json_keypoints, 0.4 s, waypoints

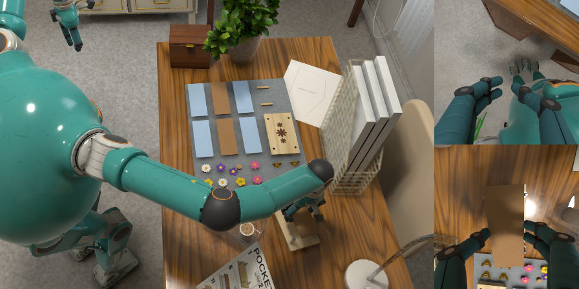R 424 -629 88, 0 -1 -100, -88 47 0, 53, tips 0 -35 145, 12 35 146, -12 35 146. L 253 149 321, 0 1 -100, -26 -97 0, 14, tips 0 16 146, 12 -14 147, -12 -14 147. Base. Camera -173 -789 1271, 42 35 -84, 70 -71 5
{"right": {"points": [423.9, -627.7, 208.0, 456.1, -645.6, 88.1, 391.8, -611.4, 87.9], "thumb": [0.0, -35.3, 145.3], "index": [11.5, 34.6, 146.3], "middle": [-11.5, 34.9, 146.3]}, "left": {"points": [253.4, 148.0, 440.7, 248.6, 132.5, 320.6, 257.3, 164.9, 320.8], "thumb": [0.0, 16.2, 145.6], "index": [11.5, -14.4, 146.6], "middle": [-11.5, -14.4, 146.6]}, "base": [0.0, 0.0, 0.000]}

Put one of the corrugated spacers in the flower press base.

{"right": {"points": [424.1, -624.3, 188.1, 449.6, -639.9, 68.4, 399.0, -612.5, 67.9], "thumb": [0.0, -22.1, 142.4], "index": [11.5, 23.0, 144.3], "middle": [-11.5, 23.9, 144.8]}, "left": {"points": [253.6, 147.8, 440.8, 248.7, 131.9, 320.7, 257.5, 165.0, 320.9], "thumb": [0.0, 17.1, 145.8], "index": [11.5, -15.5, 146.5], "middle": [-11.5, -15.5, 146.5]}, "base": [0.2, 0.2, 0.000]}
